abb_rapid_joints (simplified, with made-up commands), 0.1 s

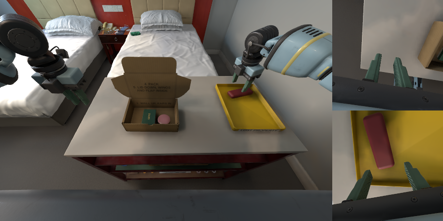R joints 122 37 -94 62 -96 91 -80, 652 -365 912, 4 -16 -99, -97 -25 0, 67. L joints 121 59 -80 108 95 -101 49, 483 311 973, 0 -1 -100, -2 -100 1, 26. Torso joints 379. Base. Head 0 52. Camera 200 0 1274, 62 0 -78, 0 -100 0
T_ROB_R: MoveAbsJ [121.8,37.5,-93.9,61.8,-96.3,90.7,-80.0], v10, fine, tool0;
T_ROB_R: g_MoveTo 66.5;
T_ROB_L: MoveAbsJ [121.1,59.0,-80.1,108.1,95.0,-100.5,48.7], v10, fine, tool0;
T_ROB_L: g_MoveTo 26.2;
Set_torso [378.8];
Set_base [0.0,0.0,0.0];
Set_head [0.0,51.6];

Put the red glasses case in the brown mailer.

T_ROB_R: MoveAbsJ [121.7,36.8,-93.8,59.3,-96.5,90.4,-82.4], v100, fine, tool0;
T_ROB_L: MoveAbsJ [121.1,59.1,-80.1,108.1,95.1,-100.5,48.7], v10, fine, tool0;
Set_base [0.0,-0.1,0.0];
Set_head [0.1,51.5];
